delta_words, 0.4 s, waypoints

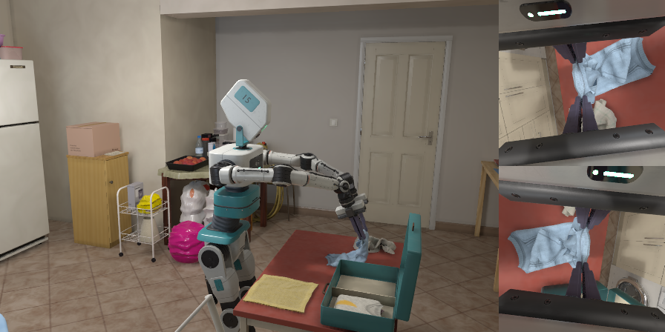R 527 745 1947, 41 91 -8, 85 -41 -34, 4. L 562 744 2045, 36 91 -20, -87 41 29, 4. Base. Camera 895, 0 21 98, 100 0 0

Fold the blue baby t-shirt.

R left 2 down 2 near 1 ccw 1 open 2 L left 3 down 2 ccw 1 close 2 B500500500
